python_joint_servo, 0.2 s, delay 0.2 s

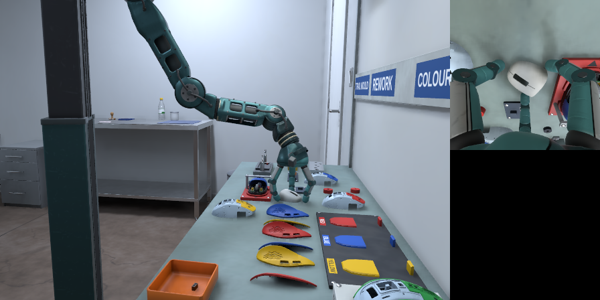R joints 12 21 60 -32 -53 -125, 521 -144 16, 0 0 -100, -59 81 0, 76, tips 0 -46 153, 40 23 153, -40 23 152. Torso joints 794. Base. Camera 75 -1167 325, 22 96 -15, 97 -23 0
arm.servo_j([0.214, 0.366, 1.047, -0.562, -0.932, -2.189])
arm.gripper.move(0.076)
arm.move_thumb(0.000, -0.046, 0.153)
arm.move_index(0.040, 0.023, 0.153)
arm.move_middle(-0.040, 0.023, 0.152)
torso.move(0.794)
base.move(0.000, 0.000, 0.000)

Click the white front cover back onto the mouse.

arm.servo_j([0.214, 0.365, 1.050, -0.561, -0.933, -2.189])
arm.gripper.move(0.064)
arm.move_thumb(0.000, -0.039, 0.153)
arm.move_index(0.036, 0.020, 0.153)
arm.move_middle(-0.036, 0.021, 0.152)
